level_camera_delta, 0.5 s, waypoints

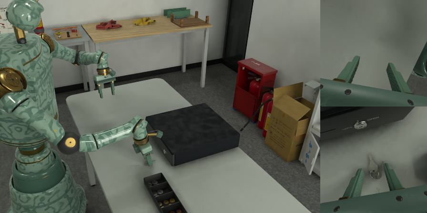R -57 945 1099, 20 98 8, 40 -1 -92, 44. L -297 815 1504, 10 98 -17, -84 -1 -55, 60. Base. Camera 1713, 0 51 86, 100 0 0

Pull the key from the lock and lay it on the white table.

R491436496500500500526 L500500500500500500500 B500500500
